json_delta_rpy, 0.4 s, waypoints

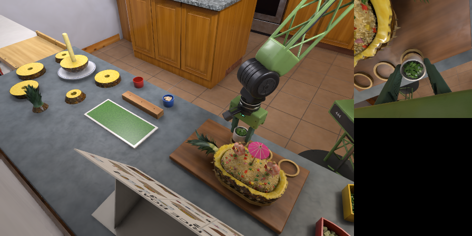R 752 145 58, 1 0 -100, 59 -81 1, 51. Base. Camera 1017 661 650, -5 -72 -69, -100 8 -1

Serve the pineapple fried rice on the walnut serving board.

{"arm": {"position": {"x": -1.1, "y": 1.3, "z": -2.6}, "rotation": {"roll": 0.2, "pitch": 0.1, "yaw": 0.0}, "grip": 0.40}}
